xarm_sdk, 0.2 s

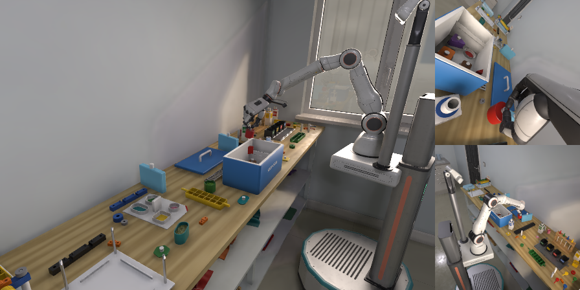R 657 298 182, 29 1 -96, 21 97 7, 0, tips 24 52 155, 26 79 156, 10 64 88, -15 62 79, -31 60 72. Base. Camera -318 1581 666, 65 -67 -35, -71 -70 2
arm.set_servo_cartesian([657.1, 298.5, 182.3, 175.5, 16.3, 166.3])
arm.set_gripper_position(0)
arm.move_thumb(24.1, 51.7, 154.8)
arm.move_index(25.9, 79.2, 156.3)
arm.move_middle(9.5, 63.8, 88.5)
arm.move_ring(-14.8, 61.7, 79.3)
arm.move_little(-31.4, 59.9, 71.9)
base.move(0.0, 0.0, 0.0)

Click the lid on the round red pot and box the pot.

arm.set_servo_cartesian([638.3, 326.1, 228.8, 176.5, 17.1, 176.4])
arm.move_thumb(25.2, 60.2, 150.7)
arm.move_index(26.9, 71.9, 152.2)
arm.move_middle(9.5, 63.8, 88.4)
arm.move_ring(-14.2, 62.1, 78.6)
arm.move_little(-31.1, 60.0, 72.2)
base.move(0.0, 0.1, 0.0)
